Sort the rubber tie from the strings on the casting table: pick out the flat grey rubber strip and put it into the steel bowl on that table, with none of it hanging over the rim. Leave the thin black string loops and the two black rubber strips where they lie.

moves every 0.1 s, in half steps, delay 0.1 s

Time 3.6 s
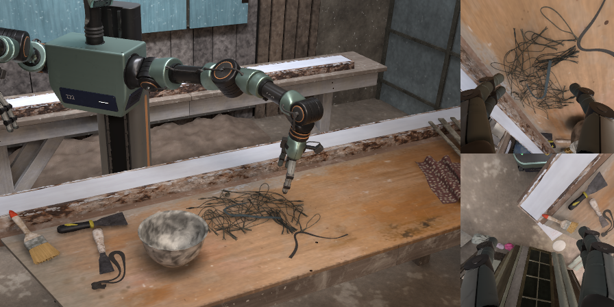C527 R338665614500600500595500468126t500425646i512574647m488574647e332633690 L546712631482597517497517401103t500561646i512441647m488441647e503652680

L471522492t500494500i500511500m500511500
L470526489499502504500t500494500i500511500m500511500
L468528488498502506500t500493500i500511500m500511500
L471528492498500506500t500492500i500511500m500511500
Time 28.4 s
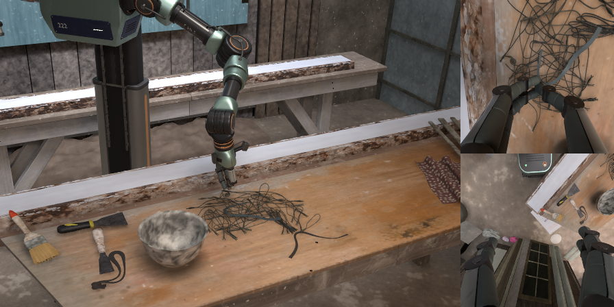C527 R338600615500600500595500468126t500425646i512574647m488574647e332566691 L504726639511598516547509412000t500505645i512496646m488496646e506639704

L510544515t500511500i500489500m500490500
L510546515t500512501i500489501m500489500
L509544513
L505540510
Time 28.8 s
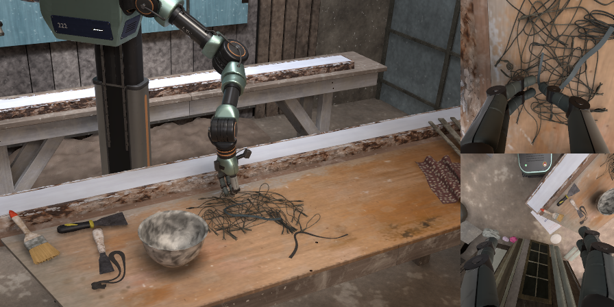C527 R338600615500600500595500468126t500425646i512574647m488574647e332566691 L506734642511598516547509412008t500513645i512488646m488489646e502645706

L505534506i500498500
L501528502m500499500
L499520504
L499514504
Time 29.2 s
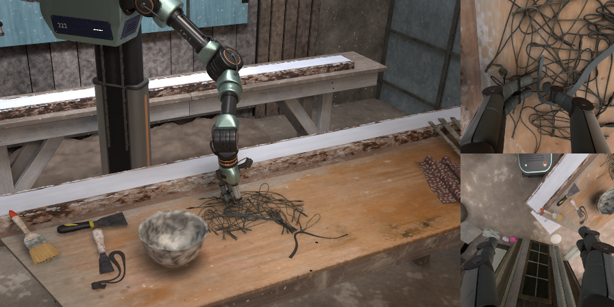C527 R338600615500600500595500468126t500425646i512574647m488574647e332566691 L508742643511598516547510412016t500517646i512484647m488484647e498651706

L499506504
L499500502
hold
Lt500495500i500504500m500504500
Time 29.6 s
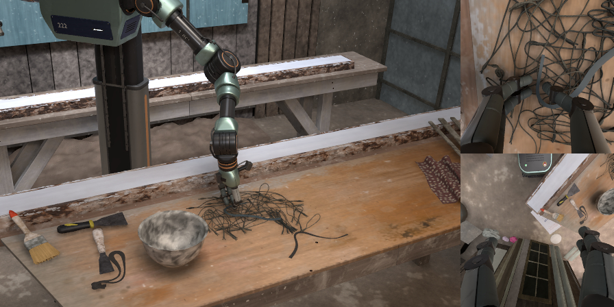C527 R338600615500600500595500468126t500425646i512574647m488574647e332566691 L508744643511598516547509412016t500517646i512484647m488484647e497652706

Li500505500m500505500
Lt500495500i500505500
Lt500495500i500505500m500505500
Lt500495500i500505500m500505500
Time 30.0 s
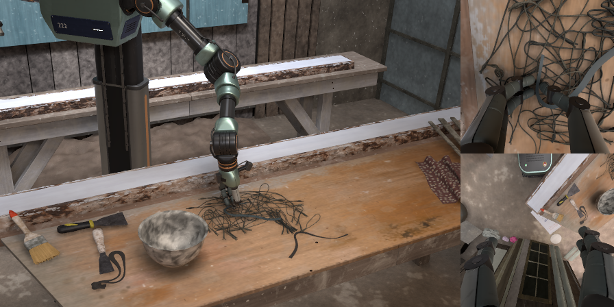C527 R338600615500600500595500468126t500425646i512574647m488574647e332566691 L508744643511598516547509412006t500512646i512489647m488489647e497652706

L499498504t500495500i500505500m500505500
Lt500495500i500505500m500505500
Lt500495500i500506500m500505500
Lt500495500i500506500m500506500
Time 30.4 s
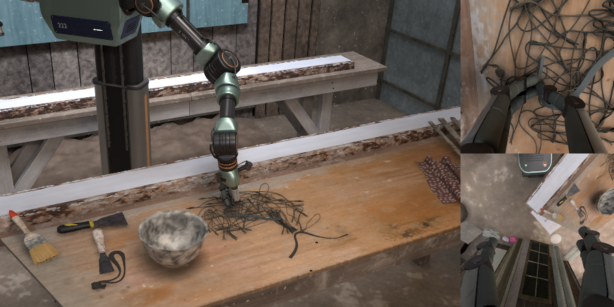C527 R338600615500600500595500468126t500425646i512574647m488574647e332566691 L507744643511598516547509412000t500506646i512495647m488493647e497652706

Lt500495499m500506499
Li500503498m500504498
Lt500491496i500506497m500507497
L499492502t500488494i500509496m500509496
L499482502m500510496
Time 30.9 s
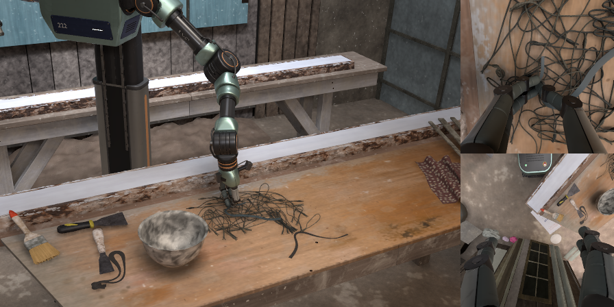C527 R338600615500600500595500468126t500425646i512574647m488574647e332566691 L507744643511598516547509412000t500505647i512497647m488494647e497652706

L501466502
L501454502t500492496i500506497m500506497
L499446502t500494497i500504498m500504498
L499448502
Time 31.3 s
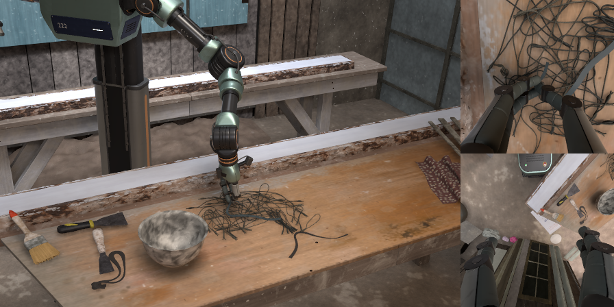C527 R338600615500600500595500468126t500425646i512574647m488574647e332566691 L508739643511598516547509412000t500504646i512497647m488496647e501648706

L499464502
hold
hold
hold
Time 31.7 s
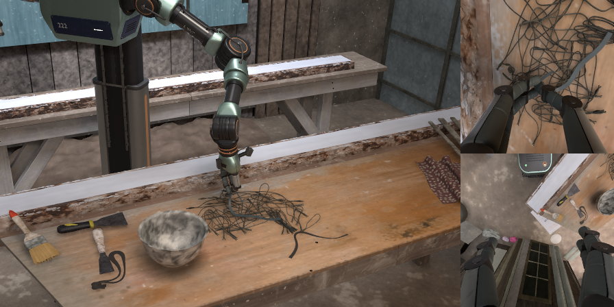C527 R338600615500600500595500468126t500425646i512574647m488574647e332566691 L508732643511598516547509412000t500504646i512497647m488496647e505641706

hold
hold
hold
hold
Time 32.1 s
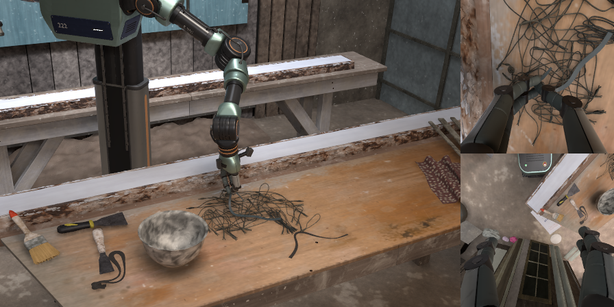C527 R338600615500600500595500468126t500425646i512574647m488574647e332566691 L508732643511598516547509412000t500504646i512497647m488496647e505641706

hold
hold
hold
hold
